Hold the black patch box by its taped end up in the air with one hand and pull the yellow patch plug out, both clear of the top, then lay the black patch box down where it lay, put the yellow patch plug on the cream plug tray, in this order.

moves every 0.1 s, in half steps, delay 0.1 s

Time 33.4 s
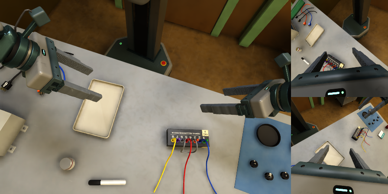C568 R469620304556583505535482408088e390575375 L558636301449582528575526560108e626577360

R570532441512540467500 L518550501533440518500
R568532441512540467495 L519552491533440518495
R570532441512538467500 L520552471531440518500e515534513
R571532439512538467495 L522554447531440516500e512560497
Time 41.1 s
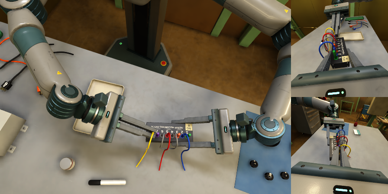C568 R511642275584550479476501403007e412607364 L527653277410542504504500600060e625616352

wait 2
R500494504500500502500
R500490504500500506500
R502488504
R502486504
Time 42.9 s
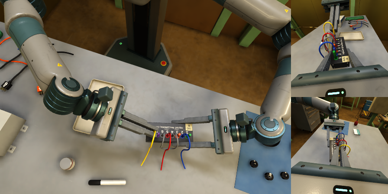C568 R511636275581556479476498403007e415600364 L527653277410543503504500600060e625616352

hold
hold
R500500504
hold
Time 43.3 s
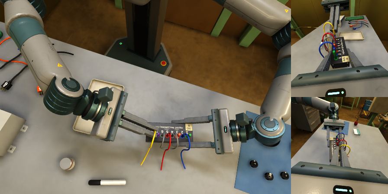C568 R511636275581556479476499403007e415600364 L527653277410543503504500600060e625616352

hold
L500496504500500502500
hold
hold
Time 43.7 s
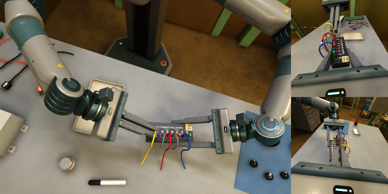C568 R512637275580556479476498403007e416600364 L527653277410543503504500600060e625616352

hold
R498476506500500496500
R493456508
R485446517498496502500
R474450530497492512500 L504496502
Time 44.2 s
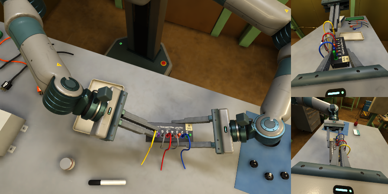C568 R511634275581555479476499403007e415599364 L527653277409542503504500600060e625616352

R465468544496488524500 L524502502
R456482553496484534500 L552512502500500498500
R452496559495482542500 L580522500
R450500559495480544500 L594532501500500496500
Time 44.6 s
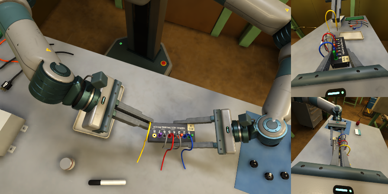C568 R506628280576562482482495402007e411590365 L530654277410542503504500600060e625615353

R448502558497480544500 L588550500
R448502558497480544500 L570568501498500498500
R448506558497480544500e511432515 L544574503
R446510556495482544500e507434517 L522566504
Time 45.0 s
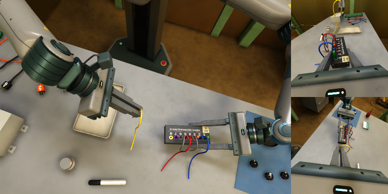C568 R498629289561579488494489401007e409579368 L544661277410544503504500600060e627612355

R446514556495482544500 L506550504
R444520558495482544500 L500536504
R444526556495482546500 L500520504
R444534556497480546500
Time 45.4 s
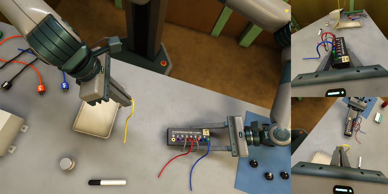C568 R491631297544589490506486401007e409568371 L547671277410544503504500600060e626616354

R444540556497480544500
R444544556497480544500 L498498504500500500520
R444548554495482544500
R444548554495482544500
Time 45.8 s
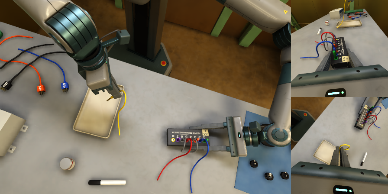C568 R481638306518598491522487403007e410561374 L547673277410544503504500600075e626617354

R446548554495482544500e533466510 L500498502
R444548554495482544500
R444546552495482544500
R446544552497482544500
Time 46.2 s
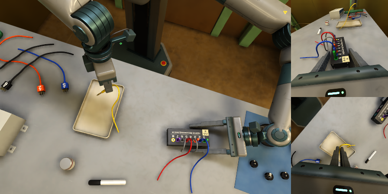C568 R472646315495599489535491407007e413555376 L547673277410544503504500600080e626617354

R453538547497484538500
R461530539498486532500
R474520526498492522500
hold
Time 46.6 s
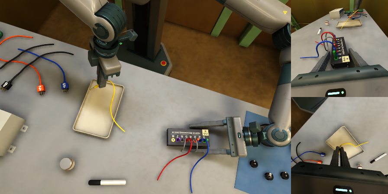C568 R465652321476596485544497410007e419551377 L547673277410544503504500600080e626617354

hold
hold
hold
hold
hold
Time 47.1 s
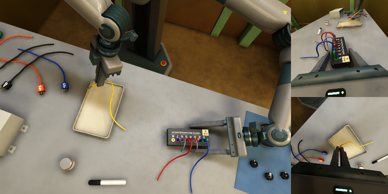C568 R463654323469594484546500411007e421551378 L547673277410544503504500600080e626617354

R502498502
hold
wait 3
R502520498 L516488503500500496500
R505542492e504542476 L534478502500500494500
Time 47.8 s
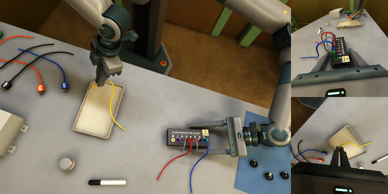C568 R463654323470594484546500411007e421551377 L547673277410544503504500600080e626617354

R505568488498502500500e501568464 L552466500499500492500
R505578488e493586459 L560460500499500492500
R503572492498502500500e487586463 L564448501499500488500
R502556496 L564436501499500484500
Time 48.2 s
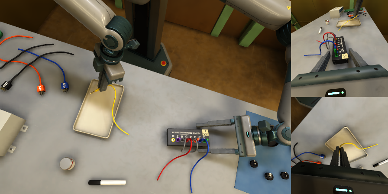C568 R464662322469594485546500411007e421559373 L553670276412547503504500600080e627612355

R500540500 L560420502499500480500
R500530504 L554412502500500478500
R500518504 L544416503500500478500
L534430502499500482500
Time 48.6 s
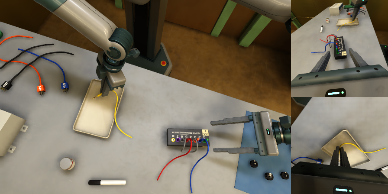C568 R464672321469594484545500411007e420568370 L564658276417556503503500600080e629603357

L522456504499500488500
L510476503
hold
L500496504
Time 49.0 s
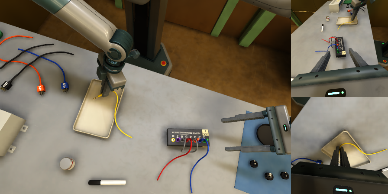C568 R464673321469594484545500411007e420568369 L569649276422563503503500600080e630599359

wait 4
R498498502
hold
hold
R498498502500500500521
hold
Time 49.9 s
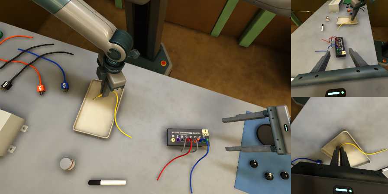C568 R464673321469594484545500411007e420568369 L569649276422563503503500600080e630599359

hold
hold
R500488504
R500470504
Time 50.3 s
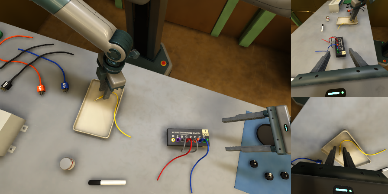C568 R464673320469594484545500411028e420568369 L569649276422563503503500600080e630599359

R500444504
R500418502
R500400502
R498392502
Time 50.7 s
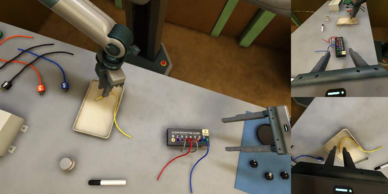C568 R464666321469594484545500411028e419564371 L569649276422563503503500600080e630599359

R500400504
R500414504
R498438504
R498464502
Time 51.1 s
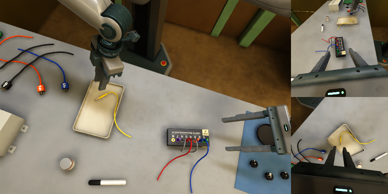C568 R464650321470594484545500411028e417556375 L569649276422563503503500600080e630599359

hold
hold
hold
hold
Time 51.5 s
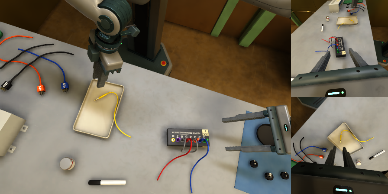C568 R464646321469594484545500411028e417554376 L569649276422563503503500600080e630599359

R500498504
hold
hold
hold
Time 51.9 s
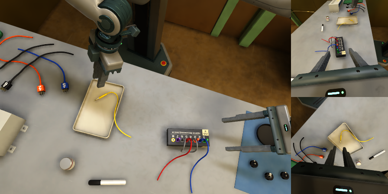C568 R464646321469594484545500411028e417554376 L569649276422563503503500600080e630599359

hold
hold
hold
hold
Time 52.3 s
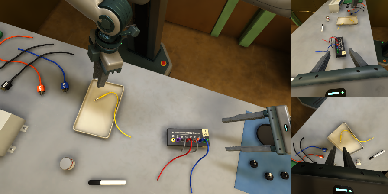C568 R464646321469594484545500411028e417554376 L569649276422563503503500600080e630599359

done
